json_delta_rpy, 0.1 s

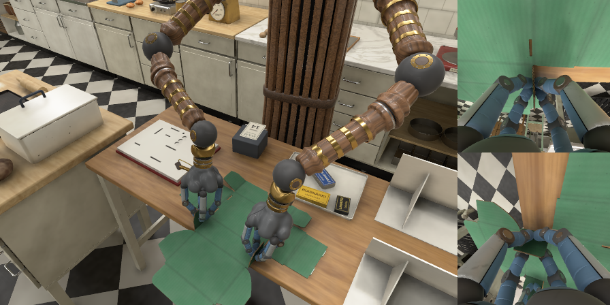R 781 -103 39, 33 5 -94, -50 86 -13, 7, tips 0 -13 179, 12 0 178, -2 14 179, -14 1 179. L 840 119 39, 27 -17 -95, -48 83 -28, 7, tips 0 13 179, 14 -1 179, 1 -13 179, -12 1 179. Base. Camera 1333 276 863, -69 -33 -65, -41 91 -3

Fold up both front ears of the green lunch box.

{"right": {"grip": 0.05, "thumb": {"thumb_x": 0.0, "thumb_y": -1.3, "thumb_z": -0.3}, "index": {"index_x": 1.3, "index_y": -0.1, "index_z": -0.3}, "middle": {"middle_x": 0.4, "middle_y": 2.2, "middle_z": -0.4}, "ring": {"ring_x": -1.8, "ring_y": 0.3, "ring_z": -0.3}}, "left": {"grip": 0.04, "thumb": {"thumb_x": 0.0, "thumb_y": 2.1, "thumb_z": -0.4}, "index": {"index_x": 2.2, "index_y": -0.5, "index_z": -0.5}, "middle": {"middle_x": -0.5, "middle_y": -2.2, "middle_z": -0.4}, "ring": {"ring_x": -1.3, "ring_y": -0.4, "ring_z": -0.3}}}
